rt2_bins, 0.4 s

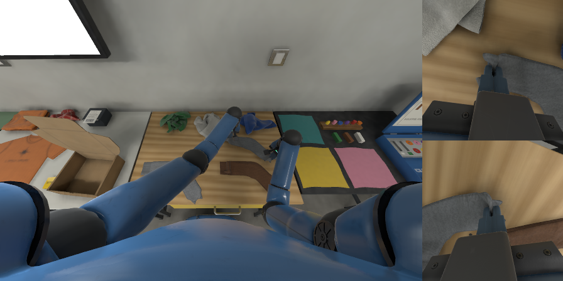R 475 -355 852, 11 -3 -99, -87 -49 -8, 3. L 625 -112 853, 15 0 -99, -1 -100 -1, 5. Base. Head 0 56. Camera 102 0 1571, 56 0 -83, 0 -100 0

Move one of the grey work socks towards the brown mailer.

0 120 150 174 133 96 128 254 122 149 175 128 120 128 237 128 128 128 128 128
